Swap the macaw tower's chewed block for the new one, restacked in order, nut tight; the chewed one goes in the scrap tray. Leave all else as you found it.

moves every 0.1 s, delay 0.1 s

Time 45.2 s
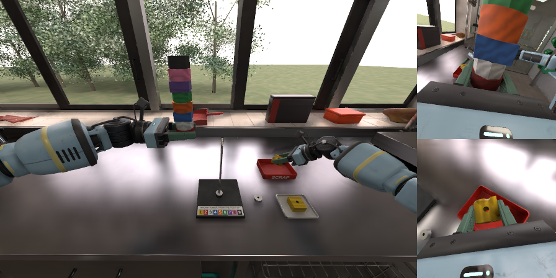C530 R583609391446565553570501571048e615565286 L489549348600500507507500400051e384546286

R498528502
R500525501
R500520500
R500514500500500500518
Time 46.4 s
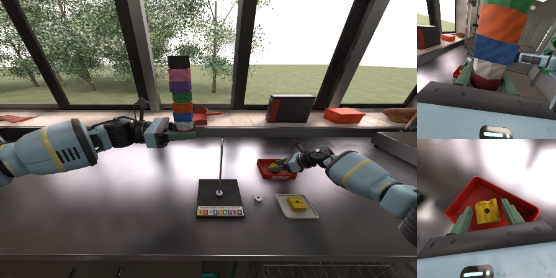C530 R583619392446565553570501571066e612569287 L489549348600500507507500400051e384546286

R502472475500489500500
R503485459500482500500
R505497450500478500500
R505502446500476501500
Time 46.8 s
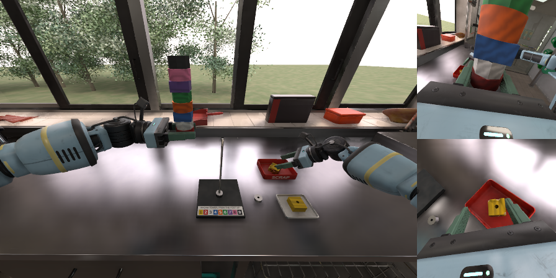C530 R584607381439566544558500581079e621563280 L489549348600500507507500400051e384546286

R504505444500476501500
R505504446500476500500
R505504448500476500500
R505505451500478501500
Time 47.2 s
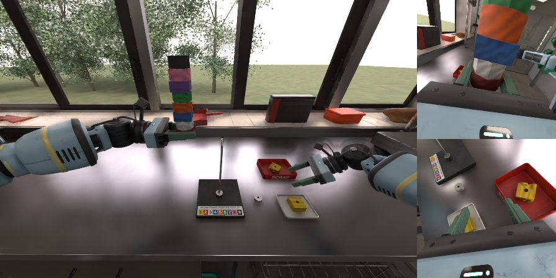C530 R586609355427566517522499597079e631564268 L489549348600500507507500400051e384546286

R504504462500483501500e508497487
R503502474500488500500
R501501486
R501502495499498500500
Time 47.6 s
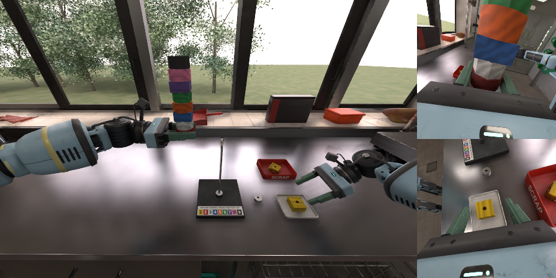C530 R588610341425566502501499600079e634563264 L489549348600500507507500400051e384546286

hold
hold
R493508500500500500487
R487517500
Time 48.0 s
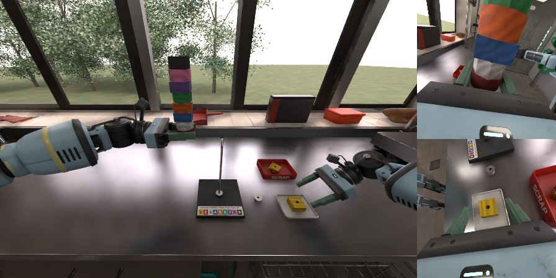C530 R588610340425566500500499600079e634564264 L489550348600500507507500400051e384547286

R487521500
R490521500500501500500
R494521499
R498518499
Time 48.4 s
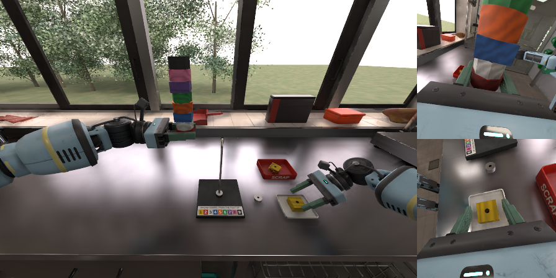C530 R583619340425566500500500600066e633567265 L489550348600500507507500400051e384547286

R500510500
hold
hold
R500499500500500500465
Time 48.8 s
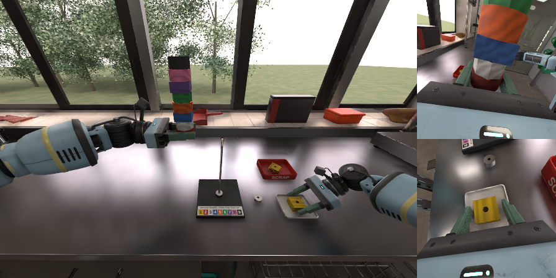C530 R582624340425566501500499600066e632569265 L489550348600500507507500400051e384546286

hold
R500500500
hold
R500498500
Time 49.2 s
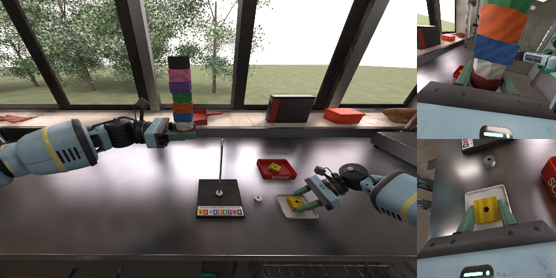C530 R582624340425566501500500600048e632569265 L489550348600500507507500400051e384547286

R500489500
R499476500
R497462501
R493453502
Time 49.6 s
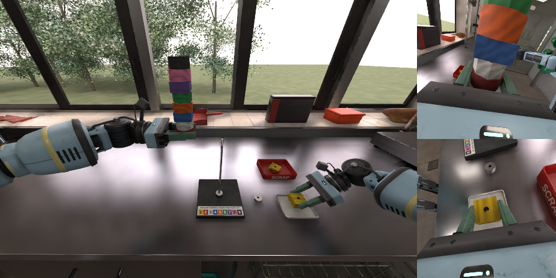C530 R582616340425566501501499600048e633567264 L489550348600500507507500400051e384547286

R484452503
R477453505e498483507
R472455507e495483512
R469456507
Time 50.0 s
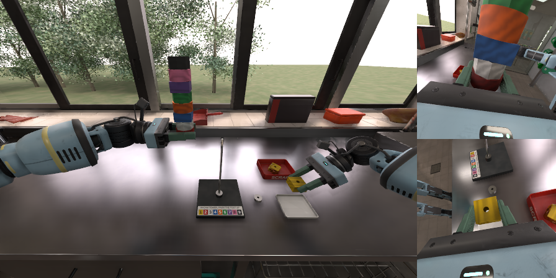C530 R574595342425566501500499600048e633560266 L489550348600500507507500400051e384547286

R468458507
R468457508
R468457507
R468457507
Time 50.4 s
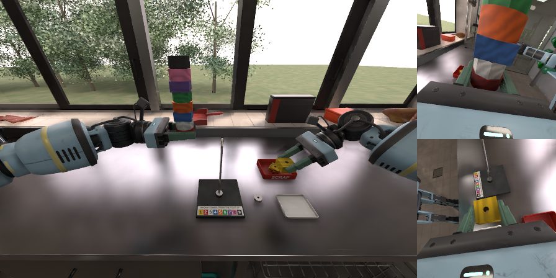C530 R560576345425566500500500600048e629554272 L489549348600500507507500400051e384546286

R469457507
R468458507501501500500e482479518
R465461507e480478518
R461465506e477480519
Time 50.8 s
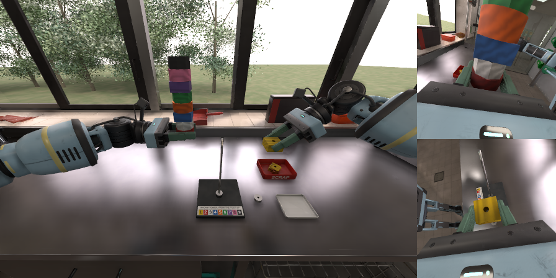C530 R545557348425566501501499600048e622546281 L489550348600500507507500400051e384547286

R457477505e475486520
R456486504e476489517
R463494502
R475499500
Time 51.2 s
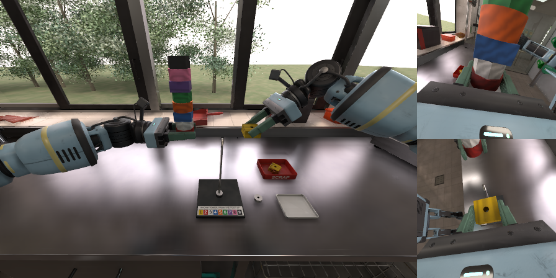C530 R525548349425566501501499600048e609539290 L489549348600500507507500400051e384546286

R488502500
R497501500
hold
hold
R489500499
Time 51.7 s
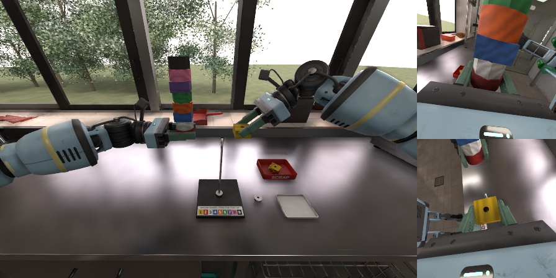C530 R522548349424565501501499600048e608539291 L489550348600500507507500400051e384547286

R477500499
R470500499
R469500499
R477505499
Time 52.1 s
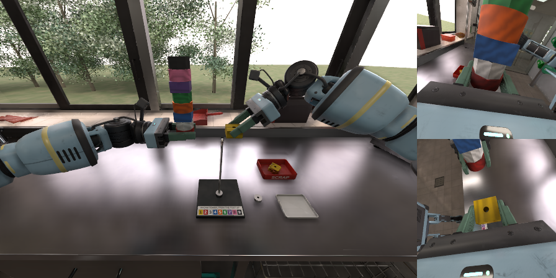C530 R512548349424565501501499600048e601538295 L489550348600500507507500400051e384546286

R488509499
R496512499
R499512499
R500507500
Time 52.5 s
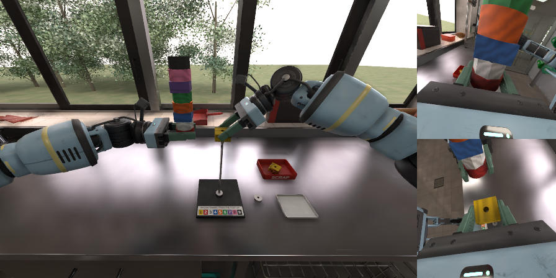C530 R507552349424566501501499600048e600539296 L489550348600500507507500400051e384547286

hold
hold
R500513500
R500527500
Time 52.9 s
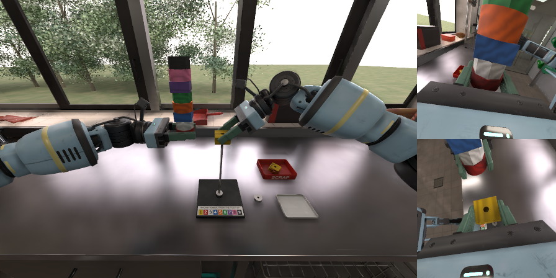C530 R507554349424565501501499600048e601542296 L489550348600500507507500400051e384546286

R501539500e506517499
R501547500e507520498
R501552500e506524498
R501553500e503526499
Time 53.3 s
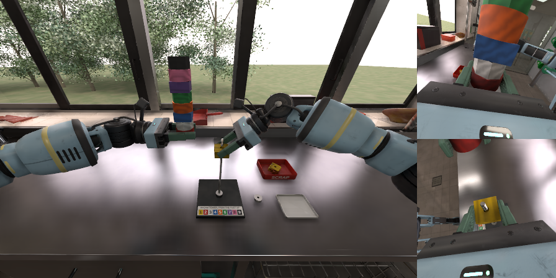C530 R507570349424565501501499600048e603548295 L489550348600500507507500400051e384546286

R500552500e502525498
R500553500e500526498
R501553500e498526498
R501551500e497525498
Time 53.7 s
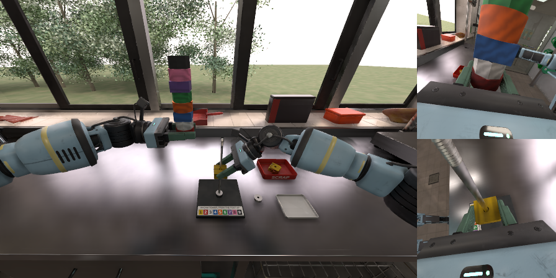C530 R507596349424565501501499600048e603562294 L489549348600500507507500400051e384546286

R500542500e496521499
R500532500e496516499
R500521500
R500515499500499500523
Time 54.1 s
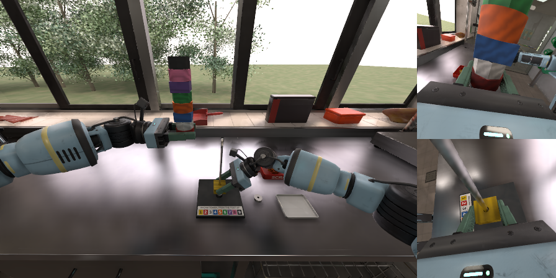C530 R507614350424565501501499600048e602570293 L489549348600500507507500400051e384546286

hold
R500501500
hold
R502499500
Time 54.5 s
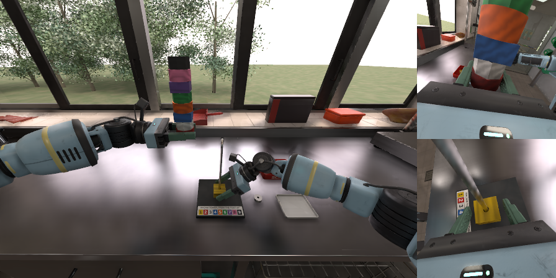C530 R507616349424565500500499600071e601571293 L489550348600500507507500400051e384547286

R509493500
R518485500500500499488
R529480499501499496500
R536481498502497492500 L502499500
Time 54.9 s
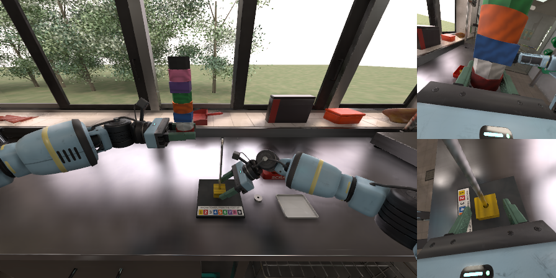C530 R511613349425566500500499600070e604569292 L489550348600500507507500400051e384547286

R538492497503493485500 L509500500
R538504496504489477500 L517500501
R536510496504488473500 L526500502
R534511497505488473500e494477507 L532499502
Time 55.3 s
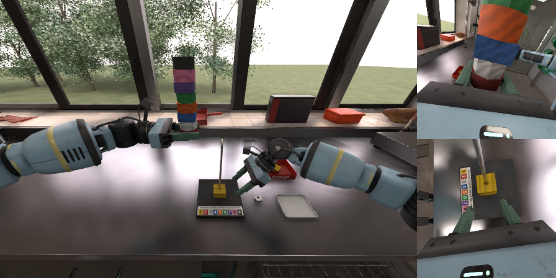C530 R528610348441581498490495599059e609561291 L493550349600500507507500400051e386547288

R533512497505488473500e492479506 L536499502e523498515
R533511497505488473500e491482506 L537499502e525498515
R530509498504489475500 L534498502e524499513
R525509497503491479500 L528502502e520502511
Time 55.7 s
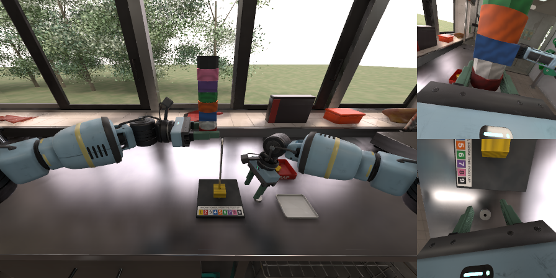C530 R544615347484599498468497595059e606550294 L510549350600500507507500400051e398547296

R514503499503495488500 L519503502e514503507
R504501500501498496500 L511507500e508505504
R500499500 L504504500e503503501
hold
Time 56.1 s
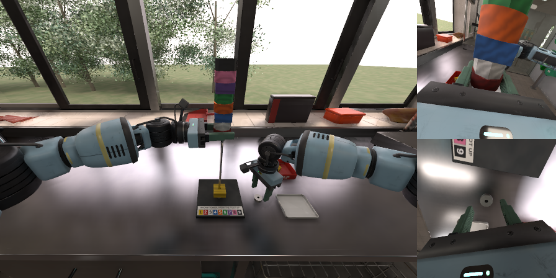C530 R549617346499600500461499592059e605548294 L517551350600499507507500400051e402547297

hold
hold
hold
R500500500
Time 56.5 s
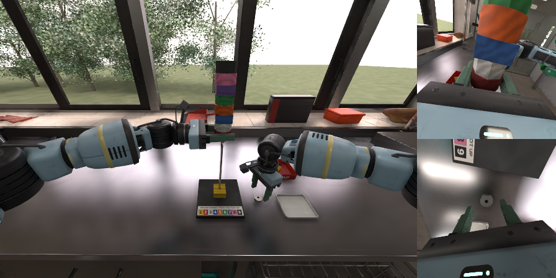C530 R549617346499600500461500592059e605549294 L517552350600499507507500400051e403548298

R500504500500500500490 L500502499
R500511500 L500505499
R500516499 L500508500
R500517500 L500509500
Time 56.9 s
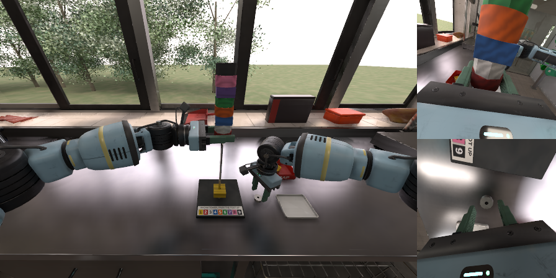C530 R549620346499600500461500592049e604550294 L517553350600499507507500400051e403549298

R500516500 L500507499
R500514500
R500510500 L500500500
hold
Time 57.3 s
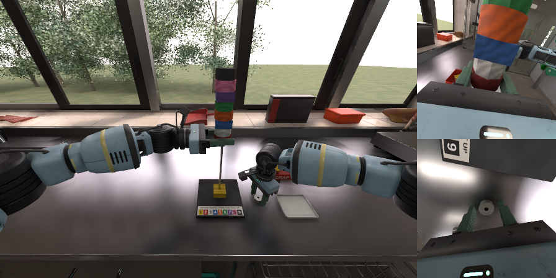C530 R549627346499600500461500592049e604553294 L517556350600499507507500400051e403551298

hold
R500499500500500500460
R500500499500500500460
R500500500500500500460
